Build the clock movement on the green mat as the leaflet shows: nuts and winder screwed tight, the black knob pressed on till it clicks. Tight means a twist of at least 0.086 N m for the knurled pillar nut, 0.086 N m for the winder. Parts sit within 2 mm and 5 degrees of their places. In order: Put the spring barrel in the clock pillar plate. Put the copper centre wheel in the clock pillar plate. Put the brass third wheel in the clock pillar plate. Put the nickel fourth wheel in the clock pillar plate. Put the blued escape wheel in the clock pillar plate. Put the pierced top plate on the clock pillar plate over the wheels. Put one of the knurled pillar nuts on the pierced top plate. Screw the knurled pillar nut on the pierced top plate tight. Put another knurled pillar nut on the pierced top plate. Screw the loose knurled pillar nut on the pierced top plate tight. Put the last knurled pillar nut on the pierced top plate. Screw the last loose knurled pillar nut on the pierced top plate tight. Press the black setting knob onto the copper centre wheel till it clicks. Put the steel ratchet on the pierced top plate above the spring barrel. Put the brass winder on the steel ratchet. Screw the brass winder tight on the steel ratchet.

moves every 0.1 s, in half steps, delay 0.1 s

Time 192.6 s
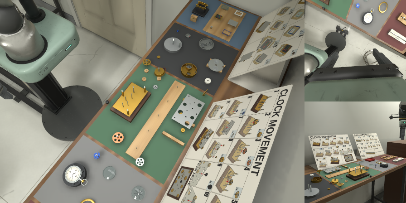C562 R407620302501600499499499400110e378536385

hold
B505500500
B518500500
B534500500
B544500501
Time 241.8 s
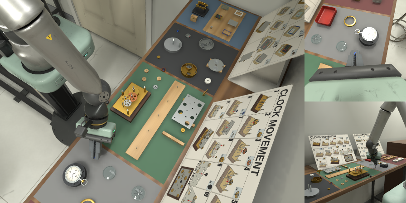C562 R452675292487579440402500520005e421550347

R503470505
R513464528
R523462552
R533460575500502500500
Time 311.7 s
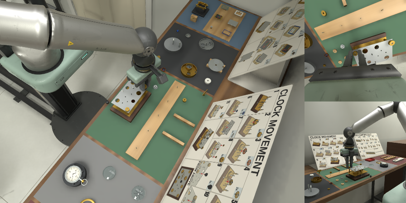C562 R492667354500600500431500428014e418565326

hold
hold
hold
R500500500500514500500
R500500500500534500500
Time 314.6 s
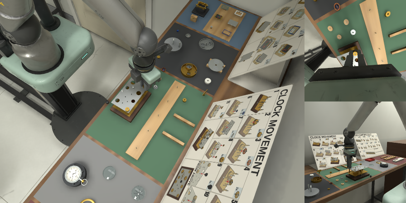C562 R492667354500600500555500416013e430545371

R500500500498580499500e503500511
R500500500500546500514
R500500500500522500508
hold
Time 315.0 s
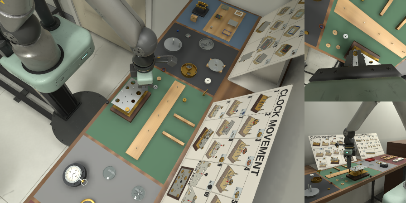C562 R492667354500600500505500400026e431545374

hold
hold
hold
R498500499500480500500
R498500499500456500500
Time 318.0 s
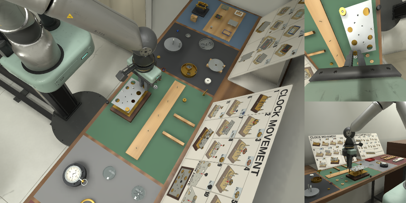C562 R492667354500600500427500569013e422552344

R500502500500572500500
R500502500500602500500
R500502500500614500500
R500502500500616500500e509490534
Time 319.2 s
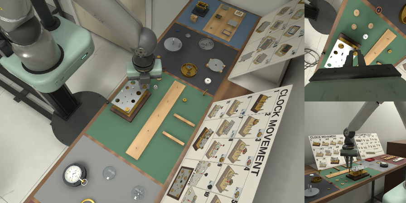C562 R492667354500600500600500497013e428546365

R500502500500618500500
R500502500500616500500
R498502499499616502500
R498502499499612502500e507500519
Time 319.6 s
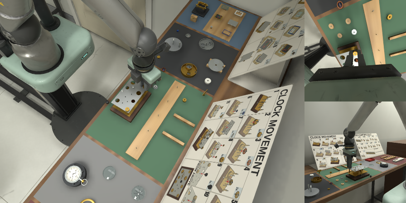C562 R492667354500600500561500421013e430545371

R500502500500586500500
R500502500500554500500
R500500500498526499500
hold
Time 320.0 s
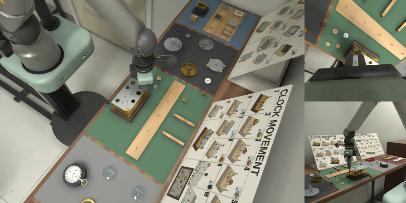C562 R492667354500600500509500400014e431545375

R500500500500502500500
hold
R500500500500500500514
R500500500500500500508
hold
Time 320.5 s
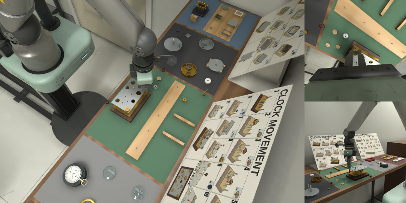C562 R492667354500600500509500400023e431545375

hold
hold
hold
R500484500
R500468500500500500508
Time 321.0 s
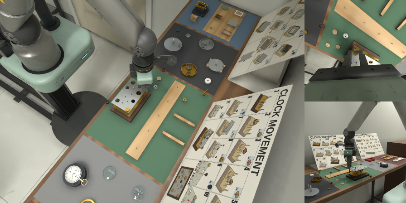C562 R492667354500600500508500400022e431545375

R506456500500492500500
R513456497500480500500
R520474495500456500500
R524498496499432502500
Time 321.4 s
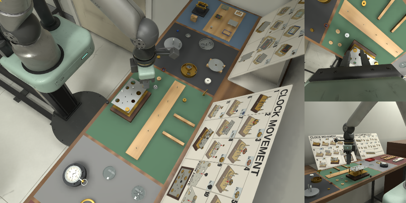C562 R494658354500600500520500402030e427543376

R535514495499414502500
R541518495502404501500
R541522495502400501500e530524460
R541522493500398500500e528526458
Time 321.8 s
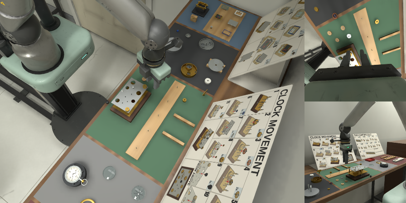C562 R501660353499600500570500429030e432546372

R541522493501396498500
R543522495502396499500
R543520493500398500500
R543520493500398500500
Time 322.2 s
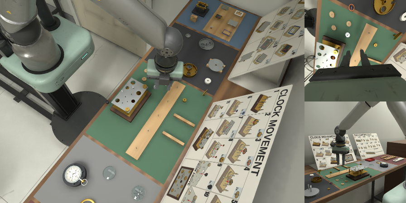C562 R510665351500600500600500501030e438552362

R541522495500398500500
R541522493501398498500e525540453
R541520493500398500500e523544452
R539520492500402500500
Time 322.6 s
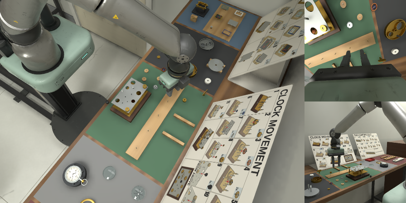C562 R521670350500600500563500578030e446563351

R536518495500412500500
R532516496501424498500
R526514497501438498500
R519512497500452500500
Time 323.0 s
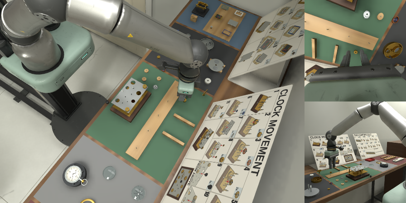C562 R528673349500600500510500600030e449569346

R511514499500472500500
R504520499500488500500
R502514501
R502508501
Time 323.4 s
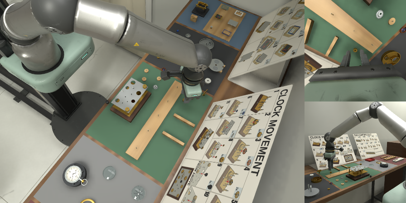C562 R530677348500600500485500599030e452574344

hold
hold
hold
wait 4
R500510500500500500494
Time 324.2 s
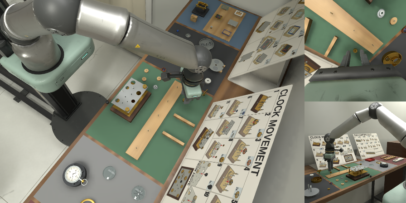C562 R531678348500600500485500599030e452574344

R500522500
R500524500
R500520500
R500512500
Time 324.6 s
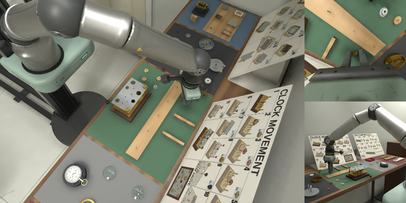C562 R531682348500600500485500599024e453576343

hold
hold
R500500500501500498476
hold
hold
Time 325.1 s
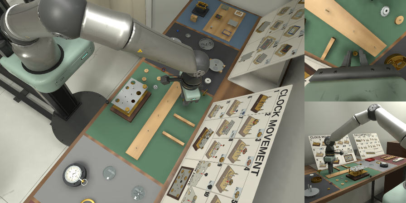C562 R531683348500600500485500599019e454576343

hold
hold
hold
R500484500
R500466500
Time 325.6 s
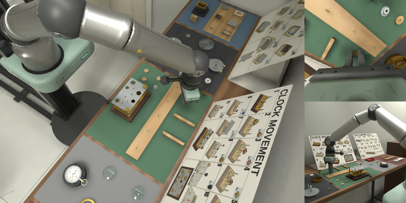C562 R531683348500600500485500599014e454576343

R496446501
R488434499499496502500e471468500
R468444502499474502500
R450462501500450500500
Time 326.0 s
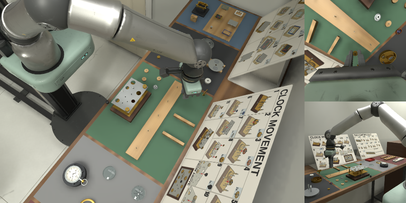C562 R529670348500600500481500598014e449571344

R435472503500436500500
R427478503500432500500
R427482503502432501500
R425484502501432502500e437476481
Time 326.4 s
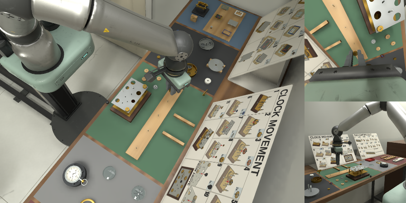C562 R512664349501600500432500574014e433560340

R425484502499432502500e434478482
R427482503500432500500
R427482503500432500500
R427482503502432501500
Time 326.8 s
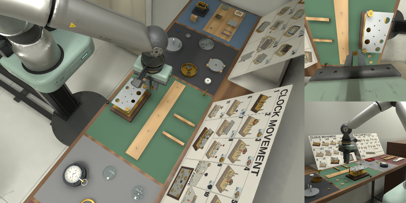C562 R497661349501600500407501536014e422556338

R425482502501432502500
R425484500499432502500
R429486501500432500500e428492491
R435490503502438501500e432500483
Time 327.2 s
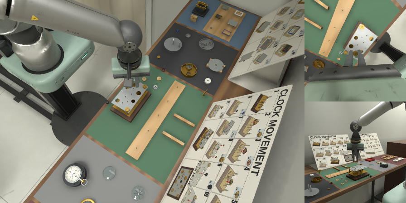C562 R481657350500600500401500484014e406552337

R454512502502458501500e462508481
R475536501500476500500
R489540501
R496530501500498500500
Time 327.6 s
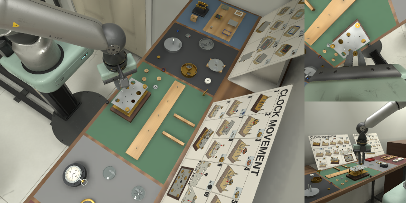C562 R472661350500600500410500457014e397553334

R500516500
R501506498
hold
hold
hold
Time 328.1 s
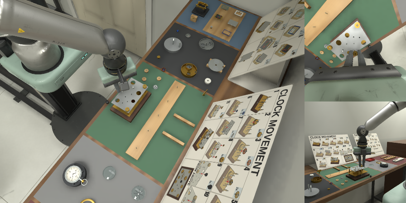C562 R472664350500600501410500457014e399554332

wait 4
R502502501
hold
R501504498499490502500
R501506498499476502500
R500506500500468500500
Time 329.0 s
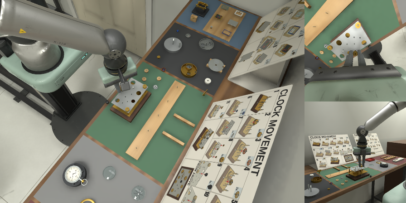C562 R472665350500600500411500454014e400555332

R500504500500464500500
R500506500500472500500
R502506501500488500500
R500506500
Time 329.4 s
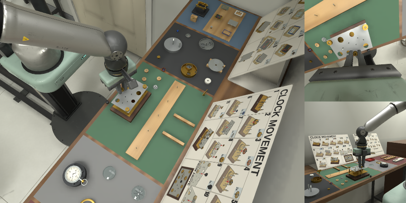C562 R472666350499600500425500434014e400558328

R500506500
hold
hold
R502502501501514498500
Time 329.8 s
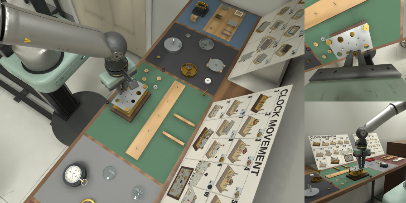C562 R472667350499600500425500433014e400558327

R502502501500534500500
R502502501500568500500
R502502501500598500500e514466547
R502502501498612499500
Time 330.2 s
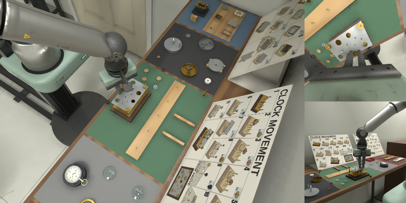C562 R472667350499600500410500457014e401555332

R502502501498616499500
R502502501500616500500
R502502501500614500500e520478547
R502502501500614500500
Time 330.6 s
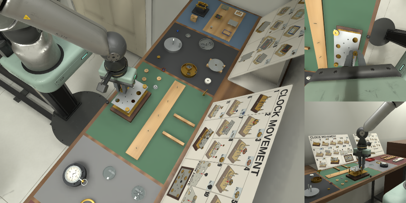C562 R472667350500600500409500541014e405547344

R502502501500614500500
R502502501499614502500
R502502501499614502500
R502502501500616500500e515492529
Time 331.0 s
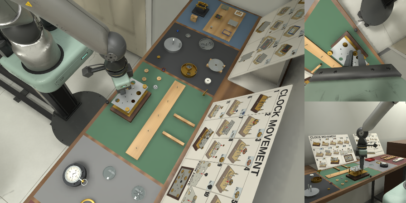C562 R472667350499600500483500599014e410543356

R502502499498616499500
R502502499498614499500
R502502499500614500500
R502502499500616500500
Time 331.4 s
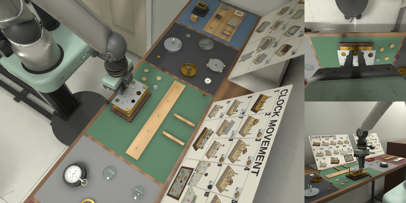C562 R472667350500600500556500583014e412541361

R502502499498616499500
R502502499498614499500e508498515
R502502499500614500500
R502502499500616500500
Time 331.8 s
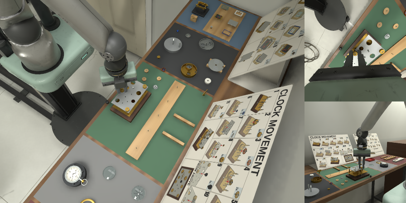C562 R472667350500600500599500510014e414540366

R501502498498614501500
R501502498498614501500
R501502498500614500500
R501502498500614500500
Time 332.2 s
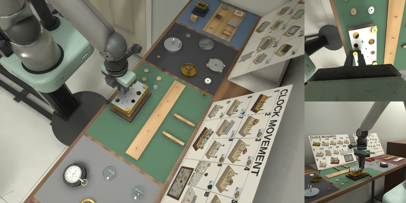C562 R472667350500600500571500430014e416540370

R501502498500610500500
R501502498500582500500
R500502500499548502514
R500502500499522502508
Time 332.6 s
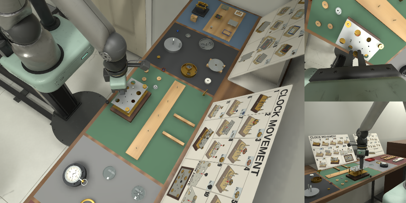C562 R472667350500600500503500400014e418540373

hold
R500500500
hold
hold
R500500500500486500500e494500492
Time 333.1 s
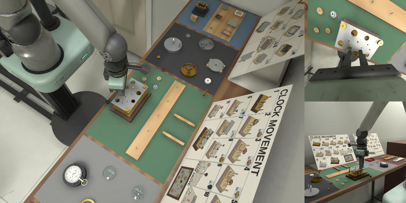C562 R472667350499600500493500400022e418540373

R500500500500466500500
R500500500501432498500
R500500500501402498500
R498500499500390500500
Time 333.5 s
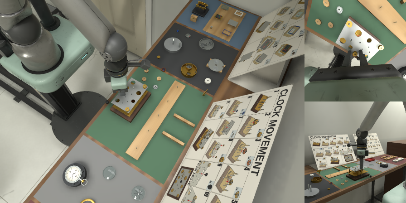C562 R472667350500600500522500402022e417540372

R500500500500386500500
R500500500500386500500
R500500500500386500500
R500500500502386501500e490504476
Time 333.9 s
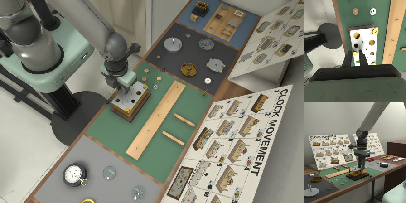C562 R472667350500600500588500453022e416540369

R500500500502386501500
R498500499500388500500
R499500502500386500500
R500502500500386500500e491504473
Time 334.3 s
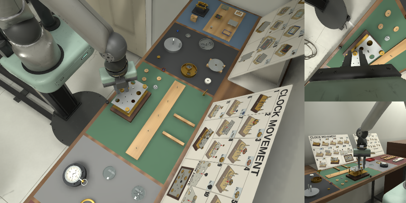C562 R472667350500600500593500537022e414541365

R501502498500388500500
R500500500500388500500
R500498500500386500500
R500500500502386501500e485510465
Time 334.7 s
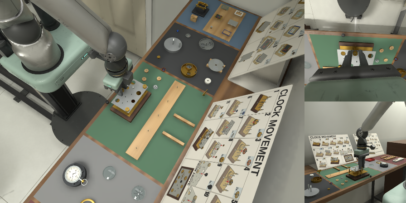C562 R472667350500600500531500595022e412542359

R500502500502388501500
R500500500500388500500
R499500502500386500500e483516458
R500500500500386500500
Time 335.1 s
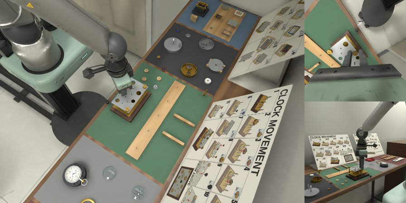C562 R472667350499600500438500579022e407545349

R501500498500388500500
R500500500500388500500
R500500500502386501500e480534438
R500500500502386501500
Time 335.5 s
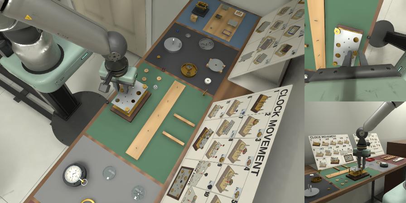C562 R472667350499600500400499503022e403551337

R500500500501394498500
R500500500501422498500
R498500499500454500478
R500502500500478500500
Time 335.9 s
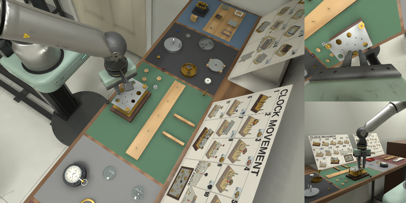C562 R472667350500600500419500442022e400556330

hold
hold
hold
hold
R500502500500516500500
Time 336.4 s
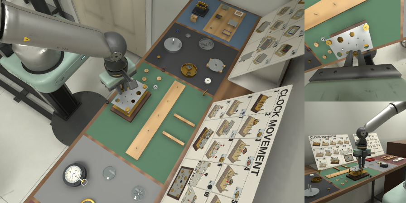C562 R472667350500600500425500434014e400557328

R500502500500536500500
R499502502500568500500e510478530
R499502502500598500500
R499502502500612500500
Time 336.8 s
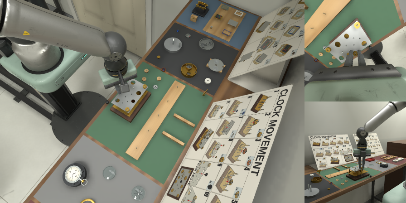C562 R472667350500600500406500467014e401554332

R499502502499614502500
R499502502499614502500
R499502502500614500500
R499502502500614500500e517482542
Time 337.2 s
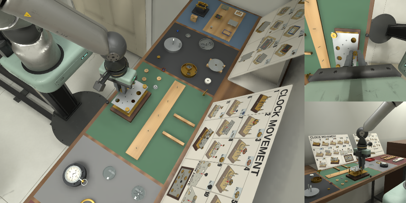C562 R472667350500600500414500551014e406547345

R499502502500614500500
R500502500500614500500
R500502500499614502500
R500502500499614502500
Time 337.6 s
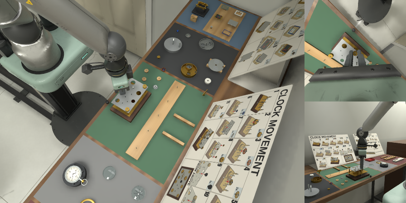C562 R472667350500600500484500599014e409543354

R500502500500614500500
R500502500500614500500e508496523
R500502500500614500500
R500502500500612500500
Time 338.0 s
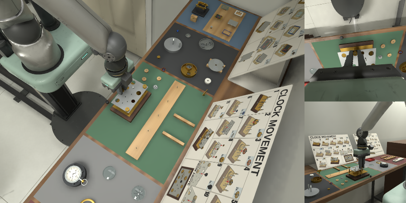C562 R472667350500600500566500575014e412541361

R500502500500612500500
R500502500499614502500
R500502500499614502500
R500502500498612499500
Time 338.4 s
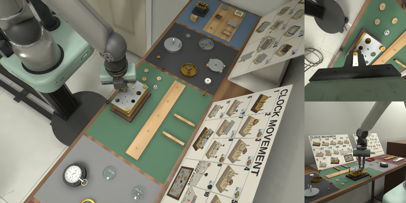C562 R472667350500600501600500498014e414541366

R500502500498612499500e507498512
R500502500500614500500
R498502499500614500500
R498502499499614502500
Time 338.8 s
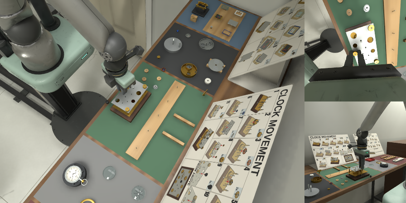C562 R472667350500600500563500422013e416540370

R498502499499608502500
R498500499500578500500
R498500499500546500514
R498500499500522500508
